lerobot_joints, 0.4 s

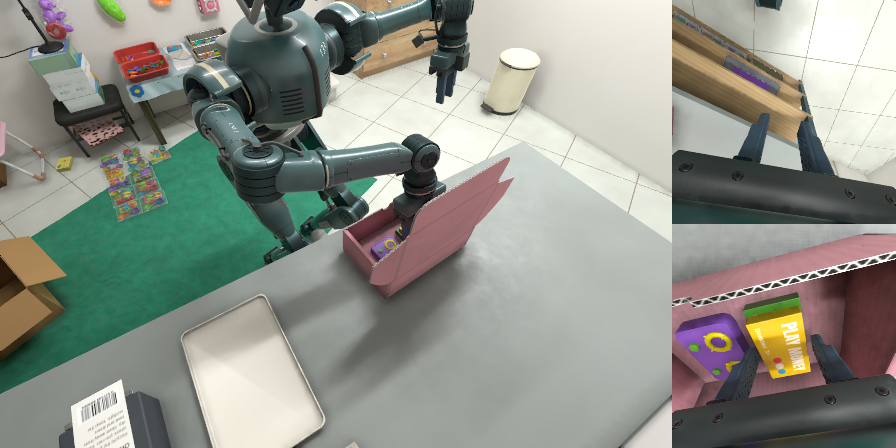R joints 100 21 -102 86 -96 79 -101, 551 -82 34, 27 -7 -96, 23 97 0, 64. L joints 105 67 -80 123 -77 103 -122, 373 268 151, 13 0 -99, 0 100 0, 35. Torso joints 249. Base. Camera 713 -537 661, -42 44 -79, 74 67 -2
{"right_j1.pos": 100.1, "right_j2.pos": 21.4, "right_j3.pos": -102.3, "right_j4.pos": 86.0, "right_j5.pos": -95.8, "right_j6.pos": 78.9, "right_j7.pos": -101.2, "right_grip.pos": 58, "left_j1.pos": 105.3, "left_j2.pos": 66.7, "left_j3.pos": -79.6, "left_j4.pos": 123.0, "left_j5.pos": -77.5, "left_j6.pos": 102.7, "left_j7.pos": -122.0, "left_grip.pos": 32, "t1.pos": 248.6, "forward.pos": 0.0, "left.pos": 0.0, "turn_left.pos": 0.0}

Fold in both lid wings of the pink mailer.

{"right_j1.pos": 103.1, "right_j2.pos": 21.4, "right_j3.pos": -100.2, "right_j4.pos": 85.3, "right_j5.pos": -93.0, "right_j6.pos": 82.1, "right_j7.pos": -102.7, "right_grip.pos": 58, "left_j1.pos": 105.4, "left_j2.pos": 66.7, "left_j3.pos": -79.6, "left_j4.pos": 123.0, "left_j5.pos": -77.5, "left_j6.pos": 102.6, "left_j7.pos": -122.0, "left_grip.pos": 32, "t1.pos": 248.7, "forward.pos": 0.2, "left.pos": 0.1, "turn_left.pos": 0.0}
